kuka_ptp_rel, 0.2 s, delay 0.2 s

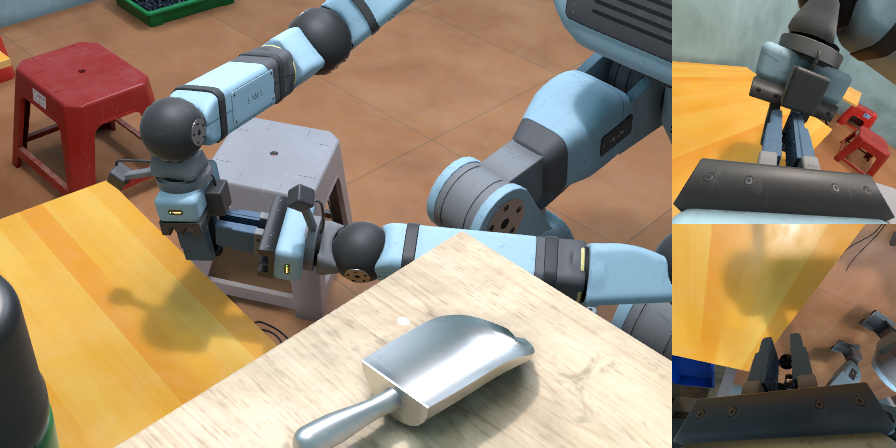R joints 49 21 -37 67 -130 102 79, 712 -257 117, -10 14 -98, -82 -58 0, 17. L joints 45 -5 -66 57 58 8 -10, 694 -227 153, 61 -79 5, -79 -60 17, 9. Torso joints 18. Camera 1239 481 861, -57 -54 -62, -72 69 6

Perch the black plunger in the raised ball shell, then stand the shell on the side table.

R: GRIP(12.0)
L: PTP_REL {A1 0.01, A2 -0.09, A3 -0.23, A4 -0.25, A5 -0.07, A6 0.26, A7 0.17}
L: GRIP(6.0)
